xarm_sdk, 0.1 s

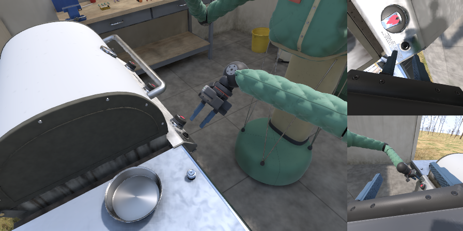R 495 -252 1246, 27 96 -7, 92 -23 32, 110. L 744 101 923, 77 0 -64, -51 61 -61, 35. Camera 1035 540 1456, -30 -66 -69, -87 49 -9
right.set_servo_cartesian([495.3, -251.6, 1246.4, 102.1, -70.7, 153.1])
right.set_gripper_position(850)
left.set_servo_cartesian([744.1, 101.5, 922.5, -136.3, 27.9, -116.1])
left.set_gripper_position(271)

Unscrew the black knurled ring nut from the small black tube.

right.set_servo_cartesian([495.1, -251.6, 1246.5, 102.2, -70.6, 153.0])
left.set_servo_cartesian([744.9, 100.6, 921.6, -153.8, 44.4, -144.9])
